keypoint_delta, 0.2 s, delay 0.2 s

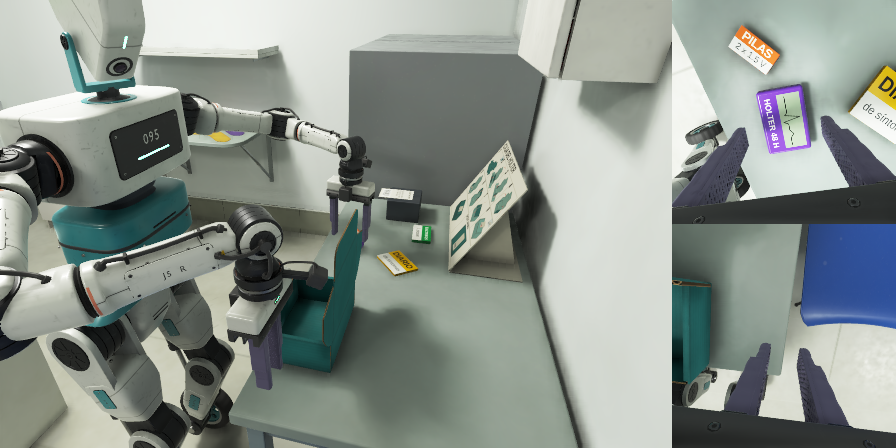R -108 523 476, 0 100 0, -27 0 -96, 32. L 40 592 1055, 0 100 0, 90 0 -43, 86. Base. Camera 650, 0 47 88, 100 0 0

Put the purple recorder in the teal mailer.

R500500500 L502544500502501504498501496 B500500500
